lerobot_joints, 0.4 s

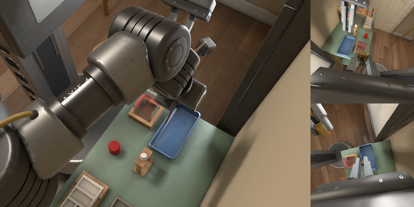R joints 102 26 -84 110 -75 15 -91, 486 -73 1025, 0 36 -93, 100 0 0, 10. L joints 99 42 -93 134 -38 -1 -79, 406 36 1039, 6 -77 -64, -100 -8 1, 26. Torso joints 695. Camera 592 -389 1597, -21 42 -88, 85 53 5
{"right_j1.pos": 101.8, "right_j2.pos": 26.1, "right_j3.pos": -84.2, "right_j4.pos": 109.5, "right_j5.pos": -75.4, "right_j6.pos": 15.3, "right_j7.pos": -91.2, "right_grip.pos": 9, "left_j1.pos": 99.5, "left_j2.pos": 41.6, "left_j3.pos": -92.8, "left_j4.pos": 134.4, "left_j5.pos": -37.9, "left_j6.pos": -0.5, "left_j7.pos": -79.2, "left_grip.pos": 24, "t1.pos": 694.6}

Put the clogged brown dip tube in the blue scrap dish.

{"right_j1.pos": 105.3, "right_j2.pos": 20.6, "right_j3.pos": -99.8, "right_j4.pos": 104.6, "right_j5.pos": -67.5, "right_j6.pos": 14.1, "right_j7.pos": -94.0, "right_grip.pos": 0, "left_j1.pos": 99.5, "left_j2.pos": 41.6, "left_j3.pos": -92.8, "left_j4.pos": 134.5, "left_j5.pos": -37.9, "left_j6.pos": -0.6, "left_j7.pos": -79.1, "left_grip.pos": 15, "t1.pos": 694.5}
